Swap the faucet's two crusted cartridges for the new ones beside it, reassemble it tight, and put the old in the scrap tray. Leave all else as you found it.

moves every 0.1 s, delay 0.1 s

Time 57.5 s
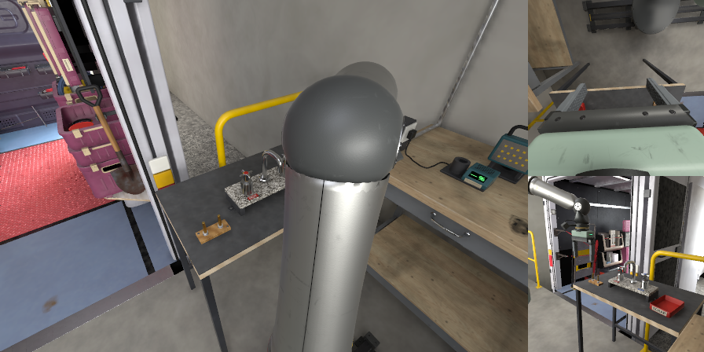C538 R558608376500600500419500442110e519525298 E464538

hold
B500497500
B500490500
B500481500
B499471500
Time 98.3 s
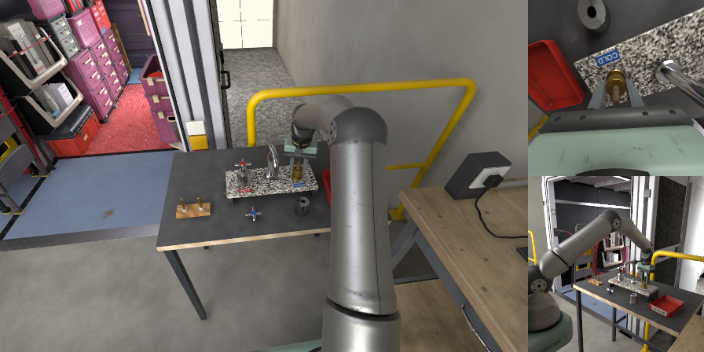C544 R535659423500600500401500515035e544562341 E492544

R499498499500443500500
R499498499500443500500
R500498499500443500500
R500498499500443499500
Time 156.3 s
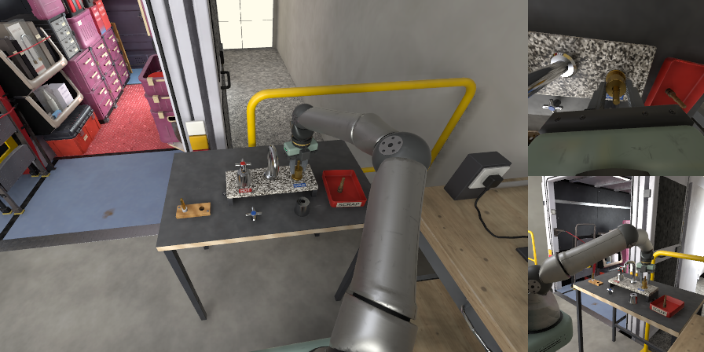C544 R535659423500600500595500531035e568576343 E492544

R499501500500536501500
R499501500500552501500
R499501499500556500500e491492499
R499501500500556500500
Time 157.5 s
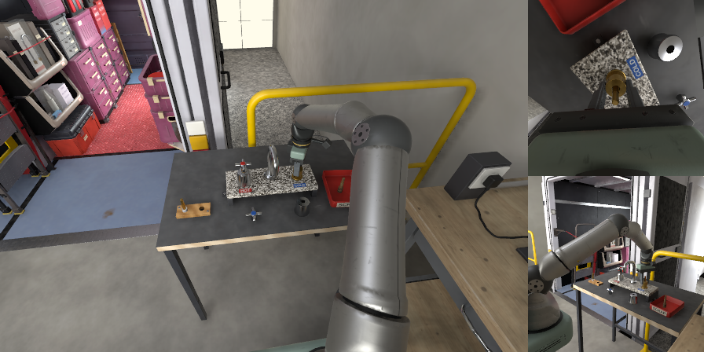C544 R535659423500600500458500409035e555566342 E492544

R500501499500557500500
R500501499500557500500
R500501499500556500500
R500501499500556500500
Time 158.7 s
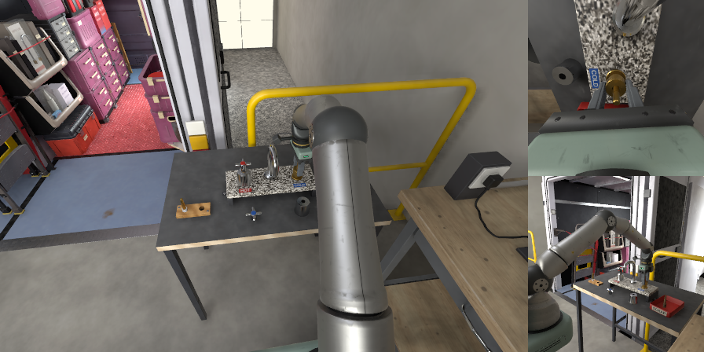C544 R535660423500600500491500600035e534562341 E492544

R499501499500557500500
R499501500500557500500
R499501500500556500500e487502500
R500501500500552500500
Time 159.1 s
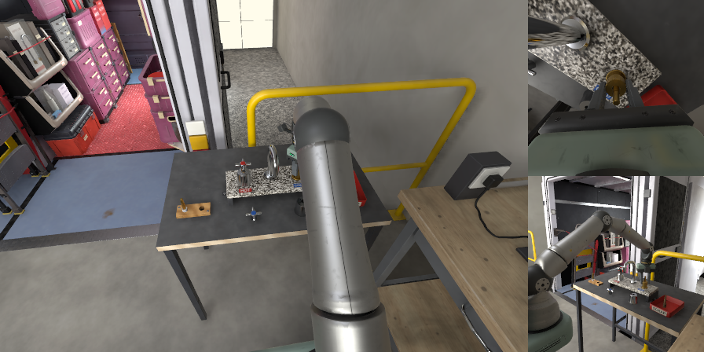C544 R535660423500600500570500572035e527562342 E492544

R500501500500546500500
R500501500500540500500
R500501500500533500500
R500501499500523500500
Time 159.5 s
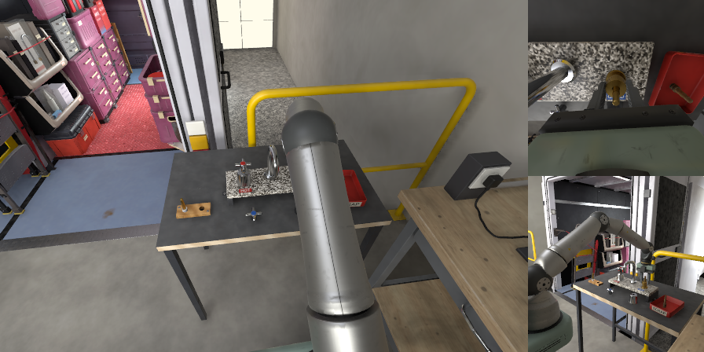C544 R535660423500600500599500515035e522563341 E492544

R500501500500510500500
hold
hold
R500501500500502500516
hold
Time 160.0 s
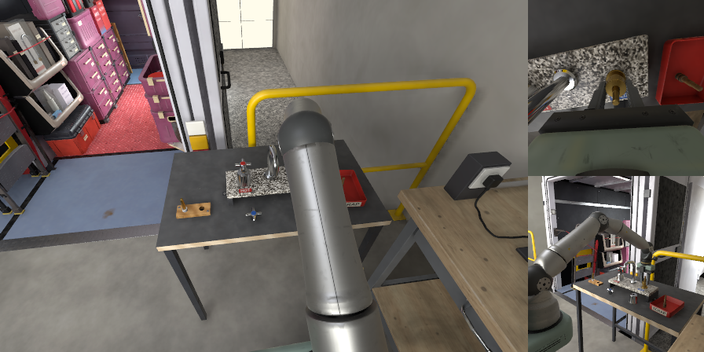C544 R535660423500600500600500503035e521564341 E492544

hold
hold
R500493500500495500500
R500481500500484500500
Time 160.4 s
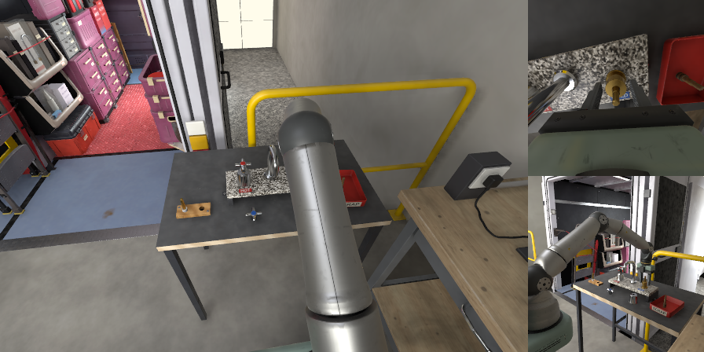C544 R535660423500600500600500501051e521564341 E492544

R500470500500470500515
R500464500500455500500
R500463497500446500500
R502465491500444500500
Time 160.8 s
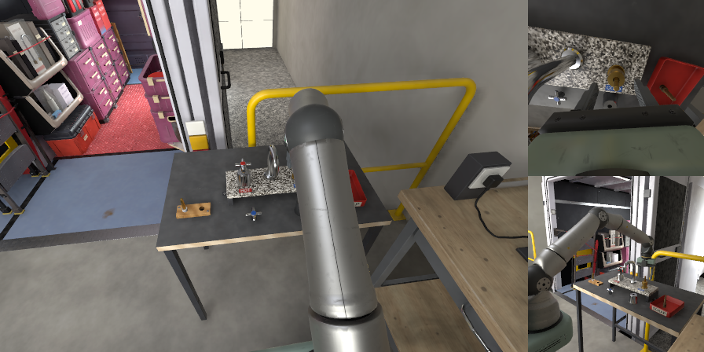C544 R535648423500600500589500545066e524558338 E492544

R502475481500443500500
R503489470500443500500
R504503461500444500500e518473474
R505516457499444499500e519477475
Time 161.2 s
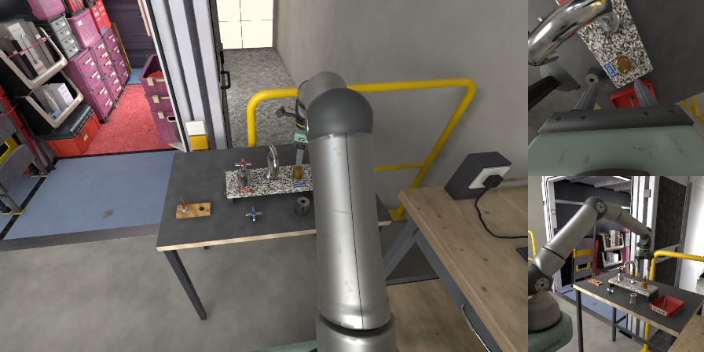C544 R536638414500600501523500597066e531547329 E492544

R504527461499443499500
R503537469499443500500
R503542478499444500500
R502543486500444500500
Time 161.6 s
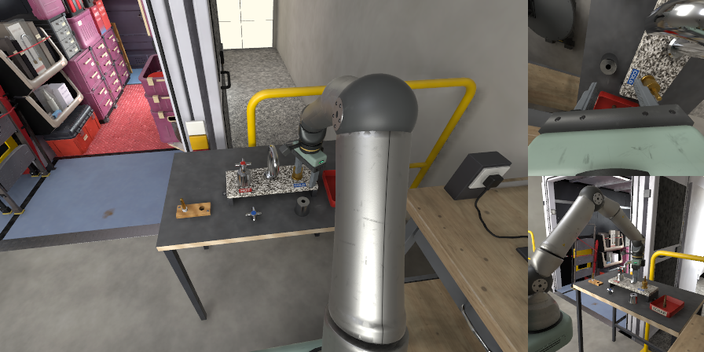C544 R537649398500600500440500580066e539540322 E492544

R500537493500444500500
R500527497499444500500
R500515499500457500500
R500506500500479500500
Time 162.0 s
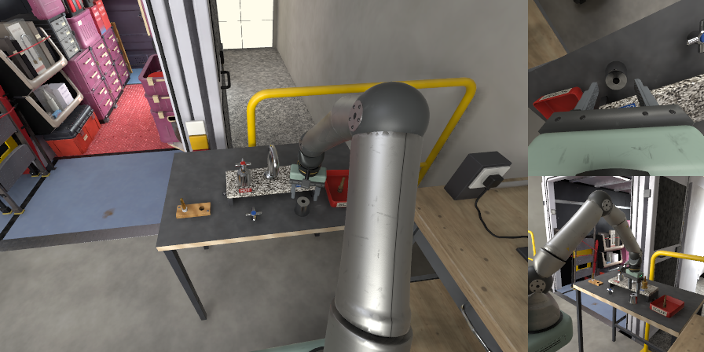C544 R538665394500600500400500506066e546545327 E492544

hold
hold
hold
hold
hold
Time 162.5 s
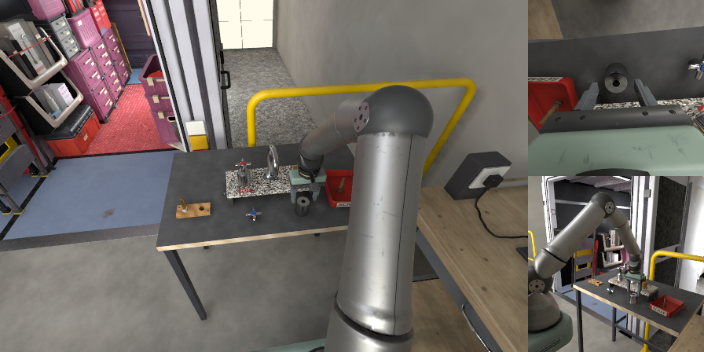C544 R538666394500600500401500487066e548546328 E492544

R500506500
R500513500
R500515500
R500513500
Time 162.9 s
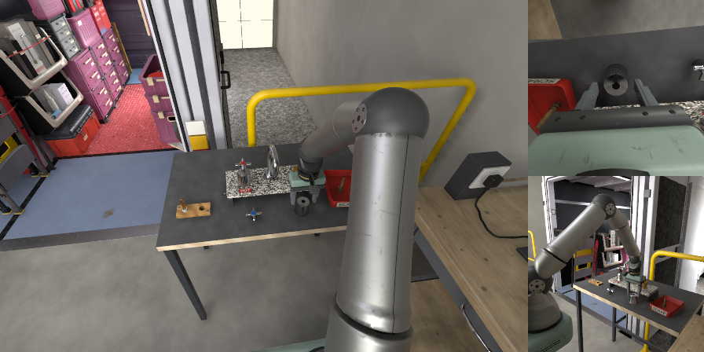C544 R538670394500600500401500487066e548548329 E492544

R500508500
hold
hold
hold
R500500500500500500460
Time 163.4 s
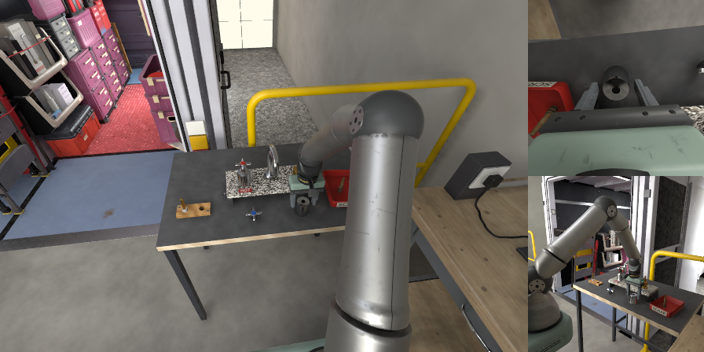C544 R538673394500600500401500487066e548550331 E492544

R500500500500500500460
R500500500500500500460
R500500500500500500490
R500498500500500500490
R500486500500500500490
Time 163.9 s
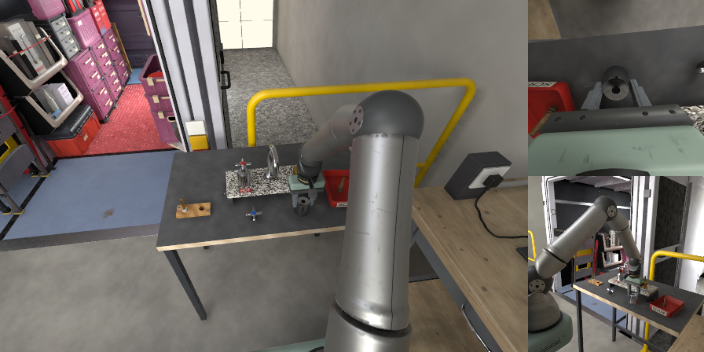C544 R538673394500600500401500487050e548550331 E492544

R500473501500497501500e506487487
R500465501500478501500e512486484
R501463502500457500500e516488484
R500463503500448499500
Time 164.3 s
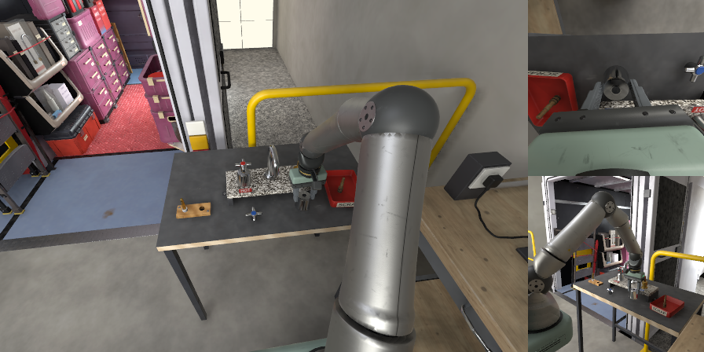C544 R538663394499600500404499473050e550545326 E492544

R500463505500447500500
R499463507500446500500
R499464510500446500500
R498466514500446500500
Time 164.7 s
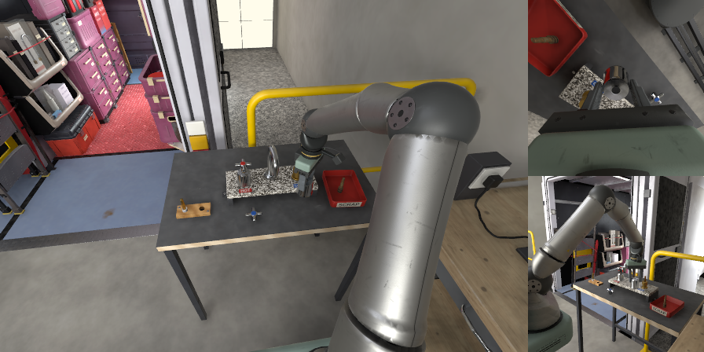C544 R537646396500600500454500411050e557542320 E492544

R498471519500446500500
R498480523500446500500
R497488526500446500500e513522518
R496497529500446500500e511529524
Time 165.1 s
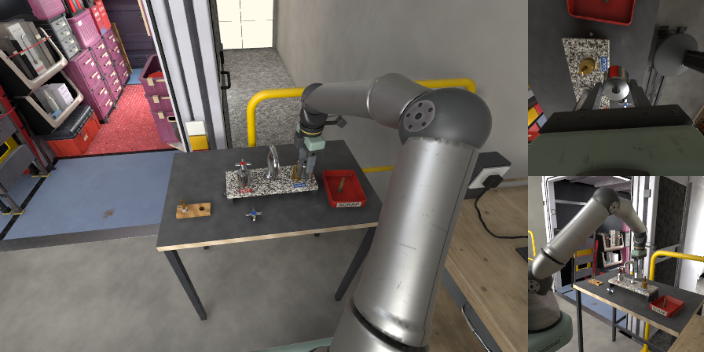C544 R537633404500600500535500406050e562545322 E492544

R497504531501446500500
R496507530501446500500
R497506525500446500500
R498505518500446500500
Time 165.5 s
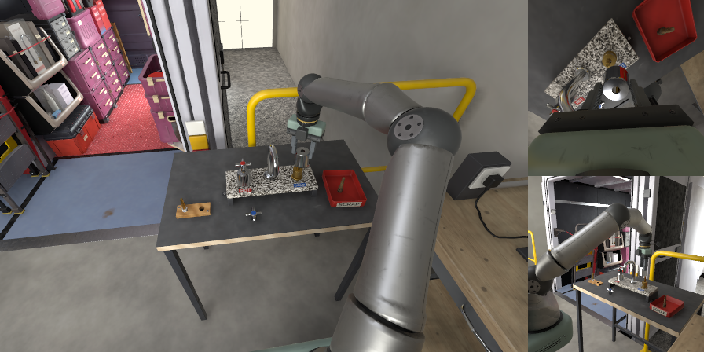C544 R535634417500600500593500463050e565559333 E492544

R498503512501449500500e506520511
R499501506501469500500e507513506
R501500501500490500500
hold
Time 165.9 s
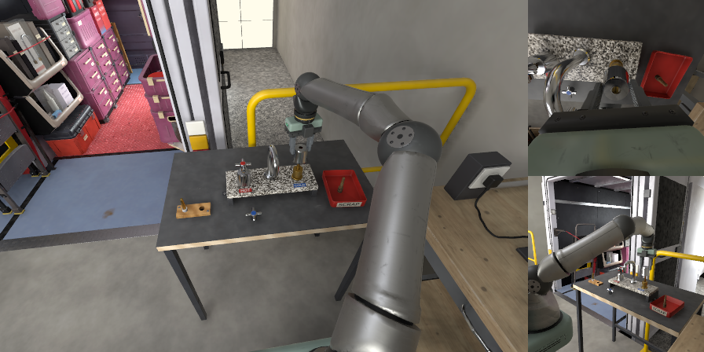C544 R535635423500600500595500530050e567568339 E492544

hold
hold
R499500500
R498500500
hold
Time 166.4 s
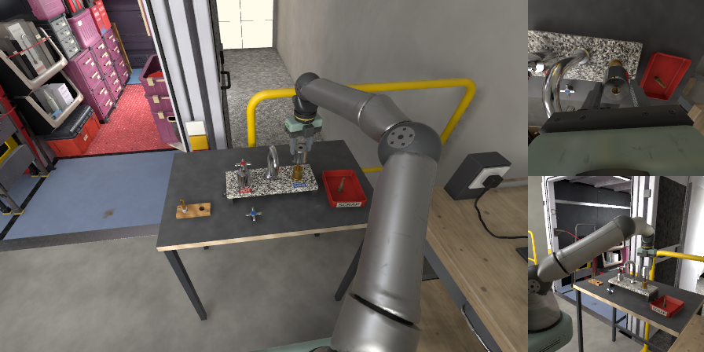C544 R535635423500600500595500531050e567568339 E492544

R499500500
hold
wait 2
R500510500
R500521500
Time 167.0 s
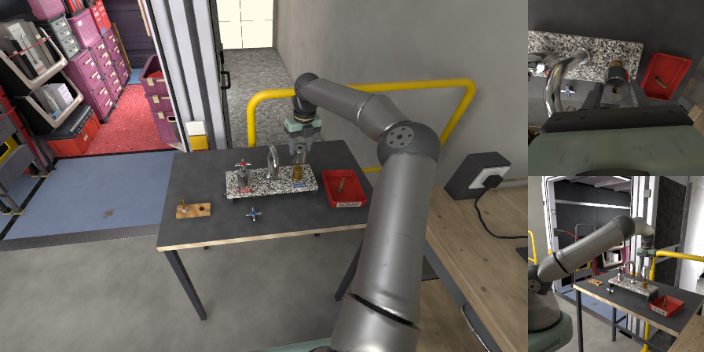C544 R534636423500600500595500531050e567568339 E492544

R500528500
R500529500
R500529500
R500528500
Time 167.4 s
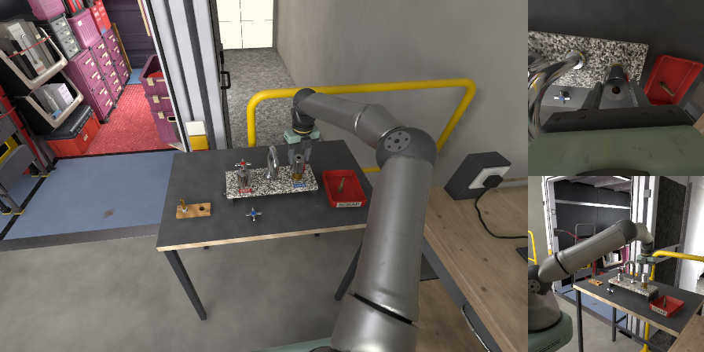C544 R534649423500600500595500531050e568572341 E492544

R500522500
R500515499
R500507500
hold
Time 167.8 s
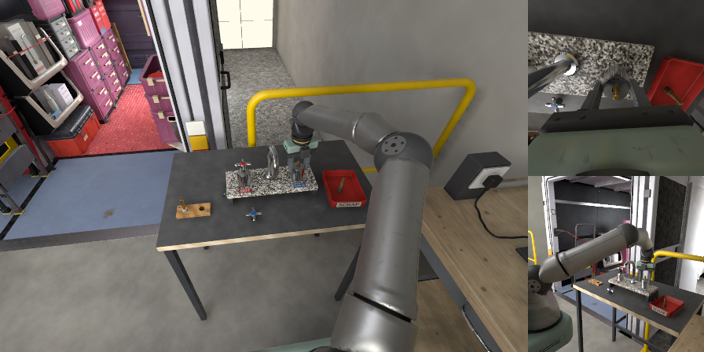C544 R535657423500600500595500531051e569575342 E492544

R498502499
hold
R498502499500504500500
R498502499500524500500e498499500
R498502499500546501500
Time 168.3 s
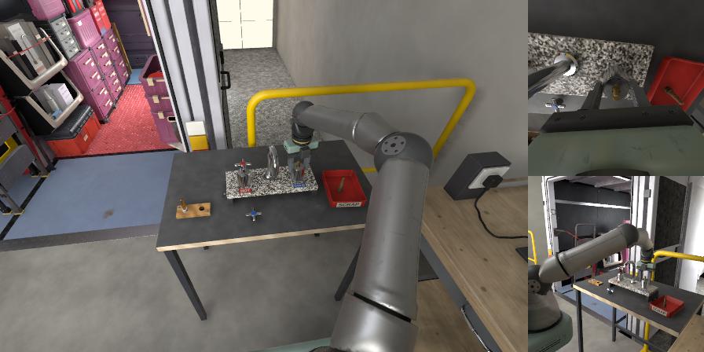C544 R535657423500600500595500530050e569575342 E492544

R498502499500555501500
R498502499500557501500
R498502499500558501500
R498502499500558501500
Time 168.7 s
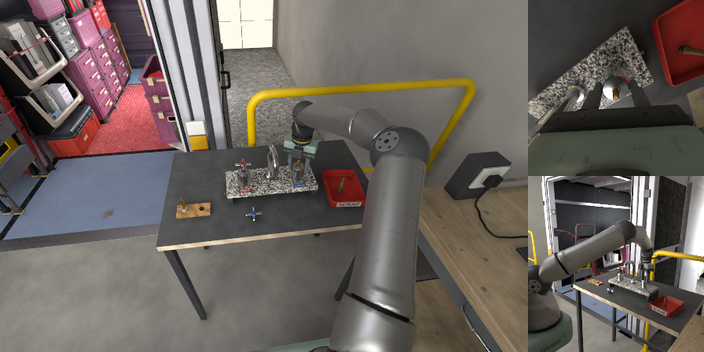C544 R535657423500600500589500453050e565572342 E492544

R498502499500558501500e490493500
R498502499500557501500
R498502499500557501500
R498502499500558501500
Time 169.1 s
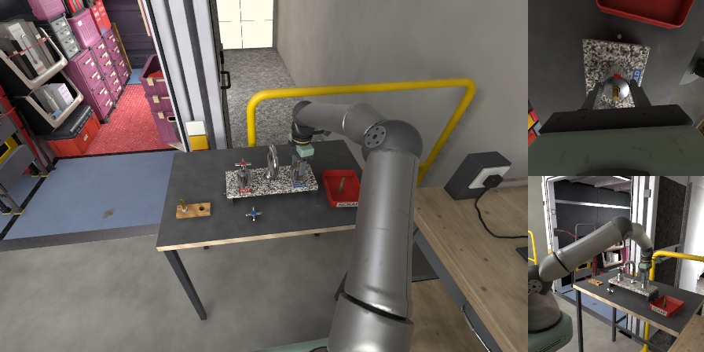C544 R535657423500600500521500402050e560568342 E492544

R498502499500558500500
R498502499500558500500
R498502500500558500500e488495499
R498502500500557500500
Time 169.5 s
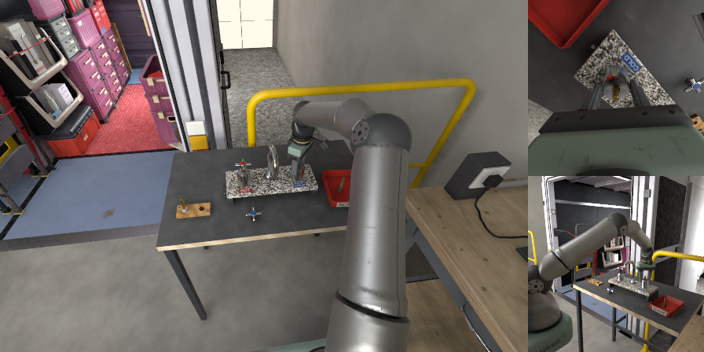C544 R535657423500600500438500422050e553564341 E492544

R498502500500557500500
R498502500500558500500
R498502500500558500500
R498502500500558500500
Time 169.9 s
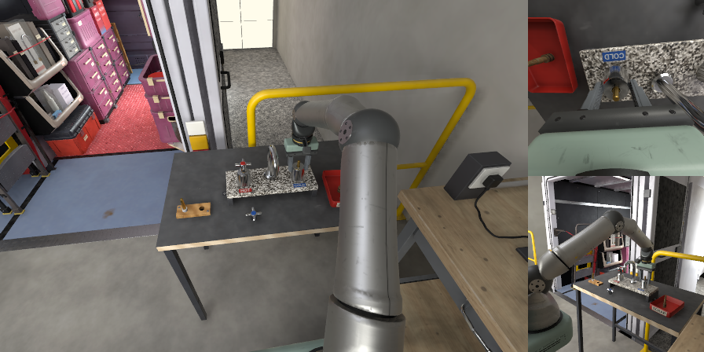C544 R535657423500600500400500498050e547562341 E492544

R498502500500558500500
R498502500500557500500
R499502500500557500500e487498499
R499502500500558500500
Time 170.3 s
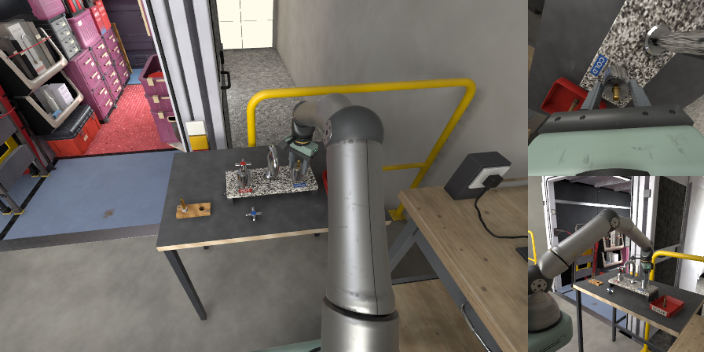C544 R535657423500600500435500576050e540561341 E492544

R499502499500558500500
R499502499500558500500
R499501499500558500500
R499501499500557500500
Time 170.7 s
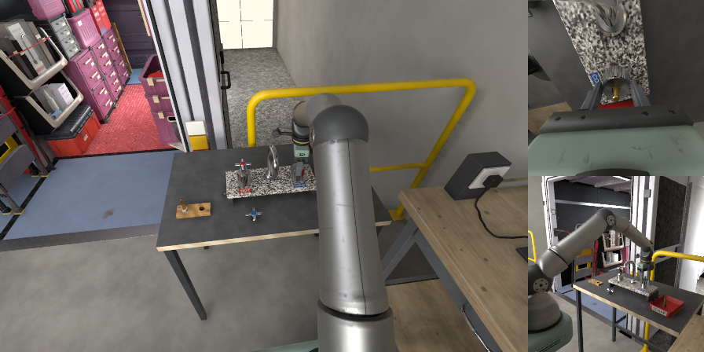C544 R535657423500600500517500599050e534561341 E492544

R499501499500557500500
R499501499500558500500e487502500
R499501499500558500500
R499501499500554500500
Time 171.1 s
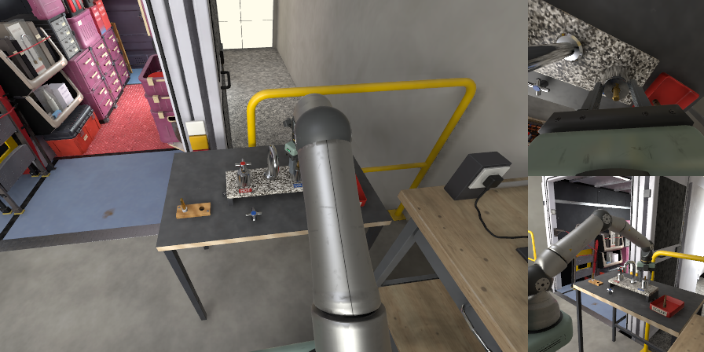C544 R535657423500600500587500550050e527561341 E492544

R499501499500533500500
R499501499500511500500
hold
hold
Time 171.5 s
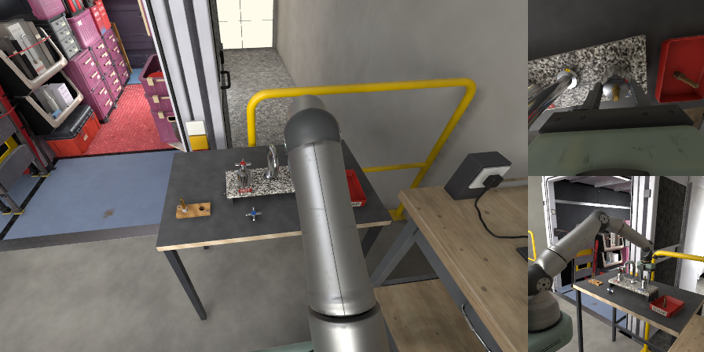C544 R535657423500600500600500501050e523562341 E492544

R499501499500500500510
R499501499500500500509
hold
hold
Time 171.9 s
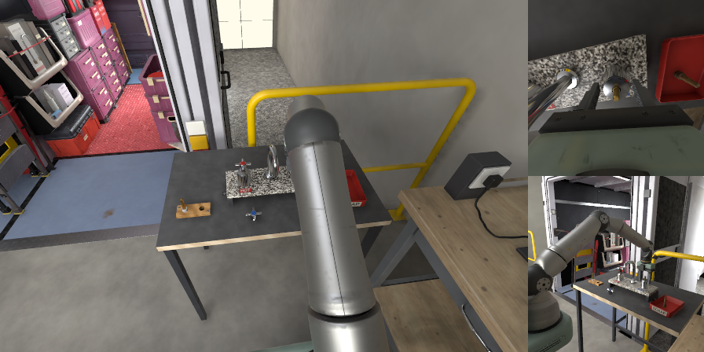C544 R534657423500600500600500501060e523562341 E492544

R500500500500488500500
R500499500500465500500
R500498500500449500500
R500499500500445500500
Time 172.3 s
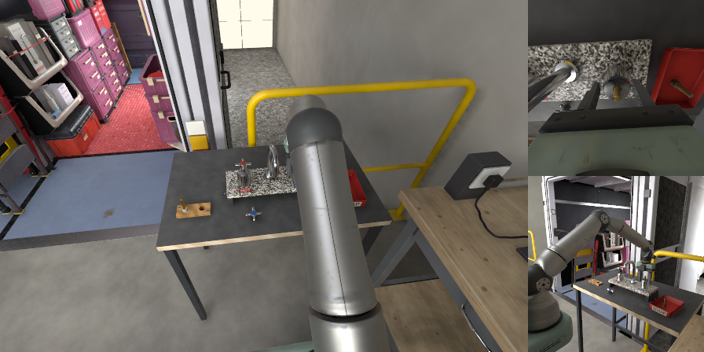C544 R534657423500600500597500526059e525561341 E492544

R500500501500445500500
R500500500500444500500
R500500500500444500500
R500500500500445500500
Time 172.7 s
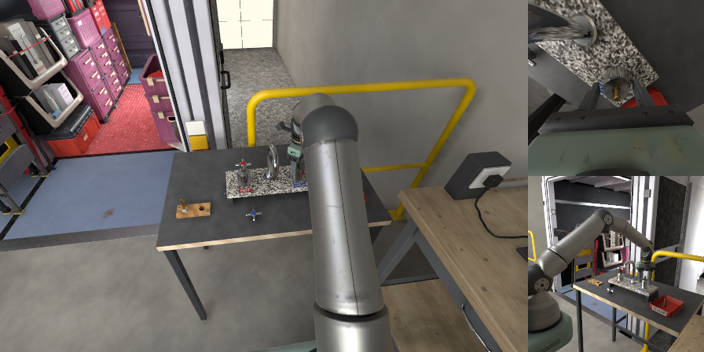C544 R534657423500600500544500590059e531560340 E492544

R500500500500445500500
R500500500500445500500
R500500500500444500500
R500500500500444500500
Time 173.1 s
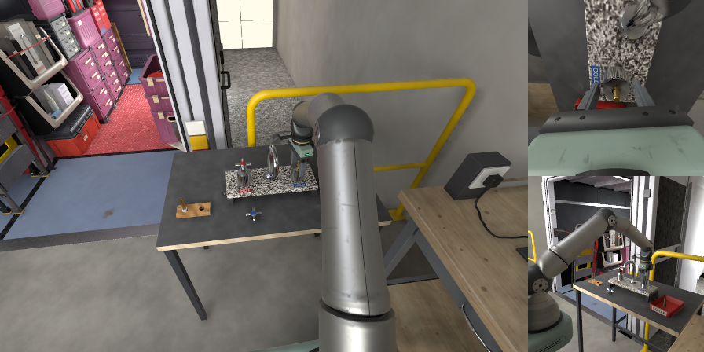C544 R534657423500600500461500592059e537560341 E492544

R500500500500445500500
R500500500500445500500
R500500500500444500500
R500500500500444499500
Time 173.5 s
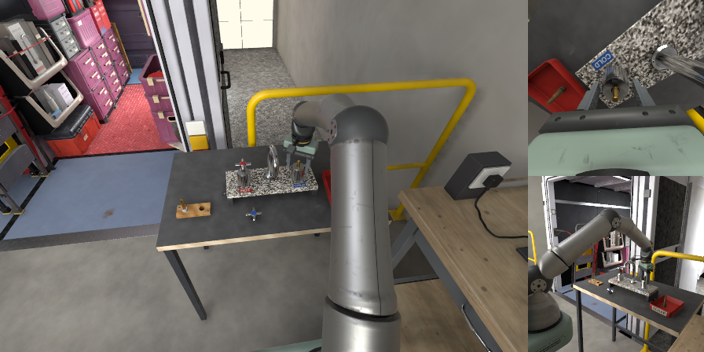C544 R534657423500600500405500530059e544561341 E492544

R500501500500445499500e517505501
R499501500499445500500
R500500500499445500500
R500500500500445500500
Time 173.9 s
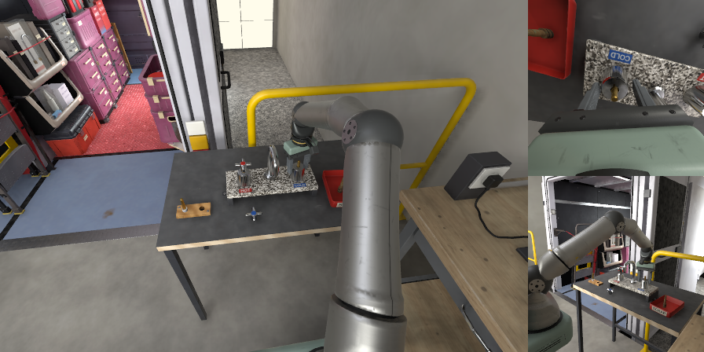C544 R534657423500600500415500447059e550563341 E492544

R500500499500444500500
R500500500500444500500
R500500500500445500500
R500501500500445500500
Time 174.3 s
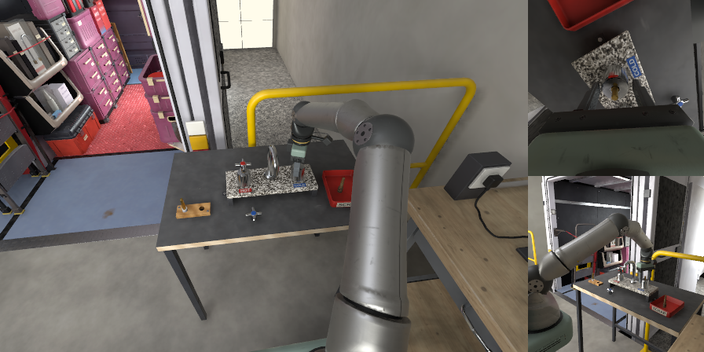C544 R534657423500600500485500401059e556566341 E492544

R500500500500444500500e515509501
R500500500500445500500
R500501500500445500500
R499500500500444500500
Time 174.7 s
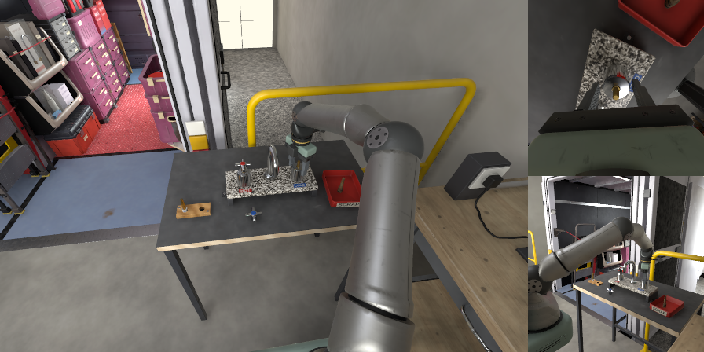C544 R534657423500600500564500424059e562570342 E492544

R500500500500444500500
R500500500500445500500e512511501
R500500500500453500500
R501500500500468500500
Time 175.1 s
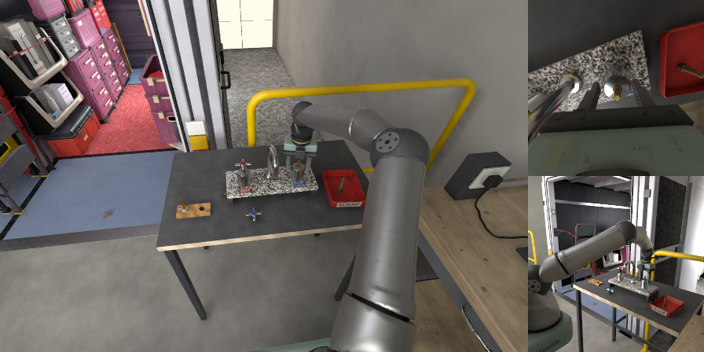C544 R534657423500600500599500489059e567574342 E492544

R500500500500482500460
R500501500500493500460
R500500500500499500460
R498500500500500501490
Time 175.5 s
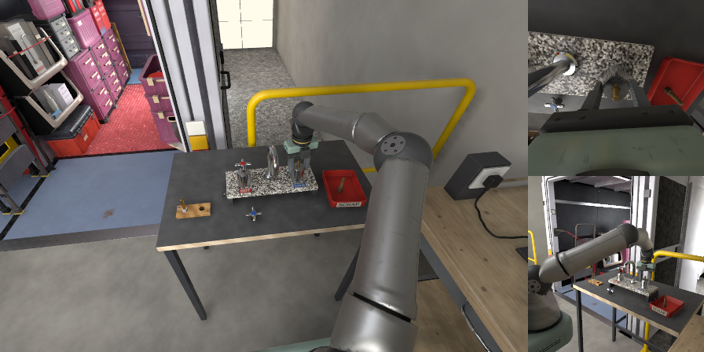C544 R535657423500600500595500531050e569575342 E492544

R498500500500513501490
R498501500500537501490
R498501499500553501500
R498501499500557501500e491492499
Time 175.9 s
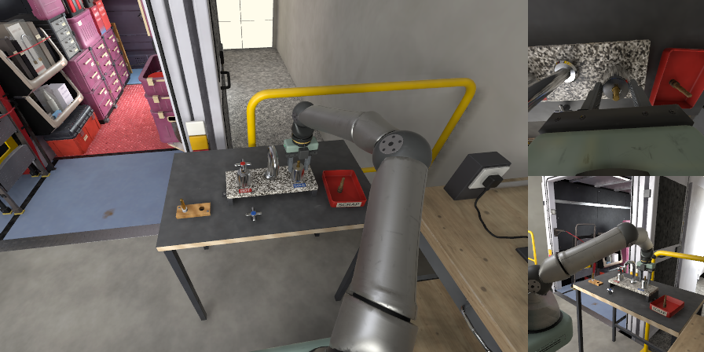C544 R535657423500600500600500506050e567574342 E492544

R498501500500557501500
R498501500500558501500
R498501499500558501500
R498501499500558501500
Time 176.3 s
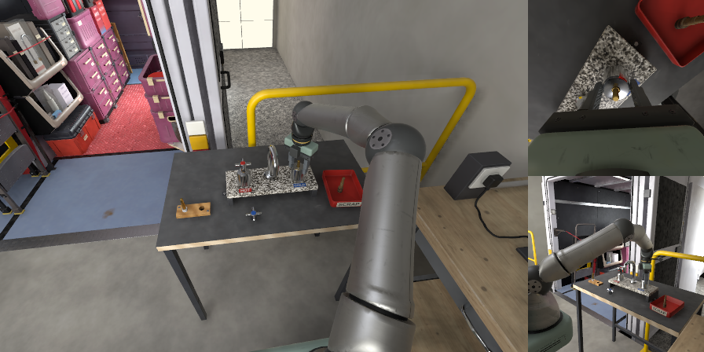C544 R535657423500600500569500427050e562570342 E492544

R498501499500558500500e489492499
R498501499500558500500
R498501499501558500500
R498501499501558500500
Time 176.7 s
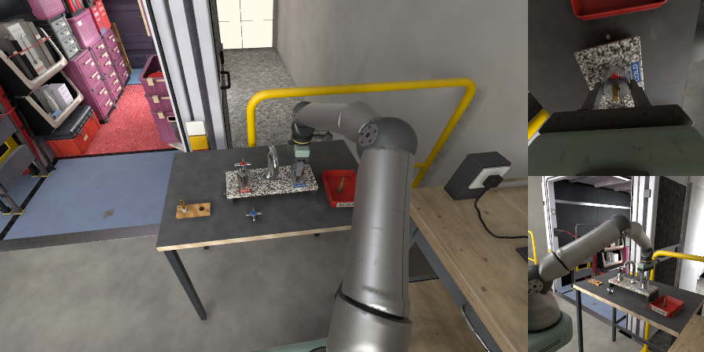C544 R535657423500600500488500401050e557567342 E492544

R498501499500557500500
R498501499500557500500
R498501499500558500500
R498501499500558500500e487496499
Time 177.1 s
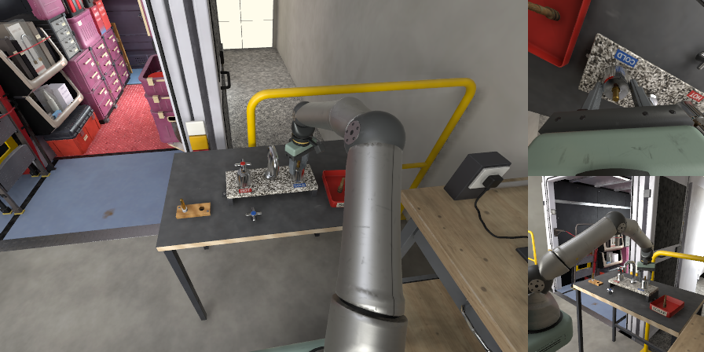C544 R535657423500600500416500446050e550563341 E492544

R498501499500558500500
R499501499500558500500
R498502499500558500500
R498502499500558500500
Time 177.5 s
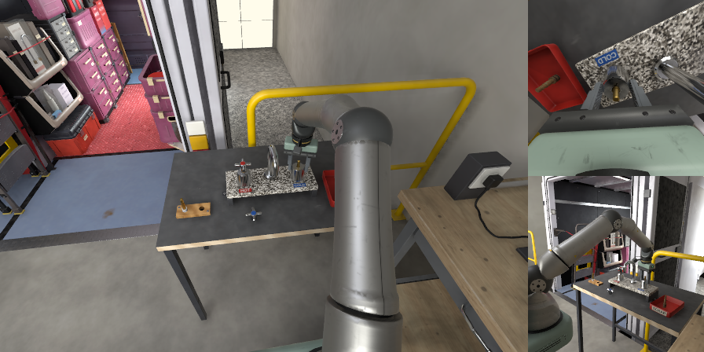C544 R535657423500600500402500520050e544562341 E492544

R498501499500558500500
R498501499500558500500
R498501499500558500500
R498502499500558500500
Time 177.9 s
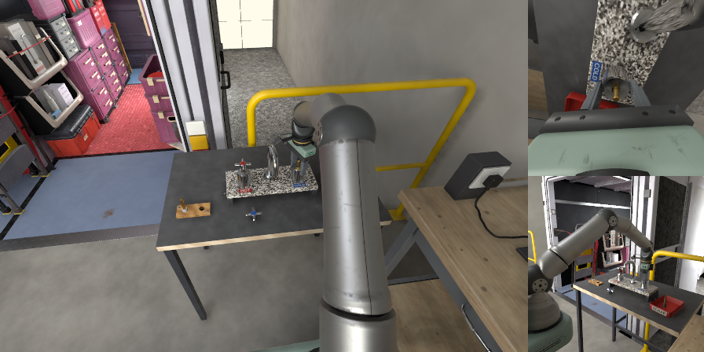C544 R535657423500600500463500593050e537561341 E492544

R498502499500558500500e487500500
R499502499500557500500
R499502499500557500500
R498501499500558500500
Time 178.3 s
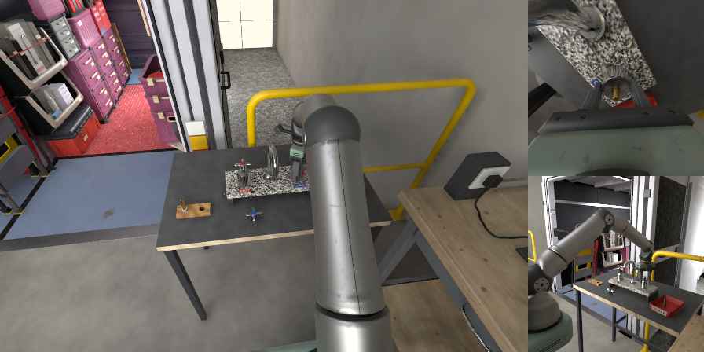C544 R535658423500600500548500588050e530561341 E492544

R499502499500558500500
R499502499500558500500
R499501499500545500500
R499501500500522500500
